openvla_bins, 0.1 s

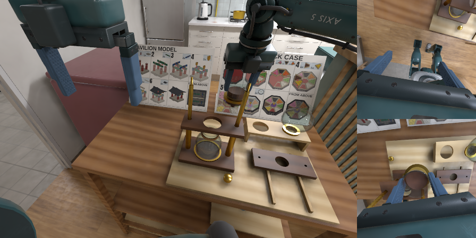R 177 -97 477, 1 62 78, 100 4 -5, 55. L -123 -43 250, 0 77 64, 97 15 -18, 110. Base. Camera 493, 0 -77 -64

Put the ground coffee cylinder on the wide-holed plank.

115 133 121 128 133 132 114 128 128 128 128 128 128 255 128 128 128
